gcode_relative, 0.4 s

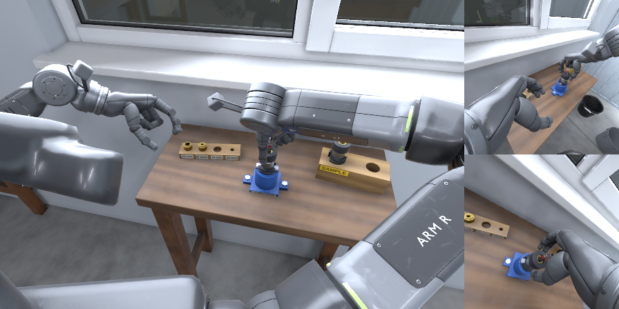R 472 -281 126, 0 0 -100, 88 -48 -1, 48, tips 15 15 124, 24 78 126, 7 78 126, -10 40 64, -22 40 56. L 475 -45 187, -44 -52 -73, -76 65 0, 52, tips 15 -13 124, 24 -80 125, 7 -80 125, -10 -41 66, -22 -39 60. Camera 8 -175 586, 71 -3 -71, -7 -100 -2

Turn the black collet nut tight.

T1 G91 G1 X-0.9 Y-0.5 Z-0.5 A0.1 B0.3 C39.7 S43.0
T1 M100 (thumb) -0.1 4.5 0.0
T1 M100 (index) 0.0 -4.1 0.0
T1 M100 (middle) 0.0 -4.1 0.0
T1 M100 (ring) 0.2 -0.4 1.1
T1 M100 (little) 0.8 -1.1 2.9
T2 G91 G1 X-0.2 Y-0.4 Z0.0 A0.0 B0.0 C0.0 S51.4
